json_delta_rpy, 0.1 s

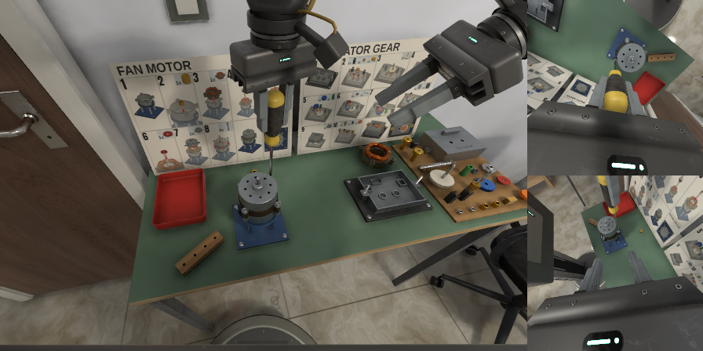R 425 -196 316, 0 71 -71, 100 -1 0, 46. L 438 -16 283, 0 0 -100, -48 88 0, 29. Base. Head 0 50. Camera 127 0 509, 64 0 -77, 0 -100 0

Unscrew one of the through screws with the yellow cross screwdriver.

{"left": {"position": {"x": 0.5, "y": 0.0, "z": 0.1}, "rotation": {"roll": 0.0, "pitch": 0.0, "yaw": -2.2}, "grip": 0.00}}
